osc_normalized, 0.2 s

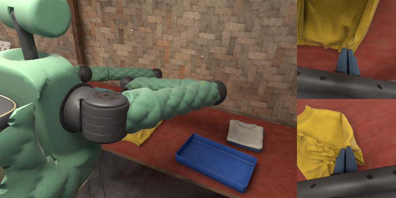R 630 76 896, 0 17 -99, 5 98 17, 2. L 967 50 829, 0 14 -99, 6 99 14, 2. Base. Camera -329 -599 1644, 77 41 -49, 47 -89 0

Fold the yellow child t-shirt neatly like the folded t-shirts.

[-0.005, -0.048, -0.001, 0.027, 0.006, 0.000, 0.91, 0.003, -0.013, 0.040, 0.000, 0.000, 0.000, 0.97, 0.000, 0.000, 0.000]
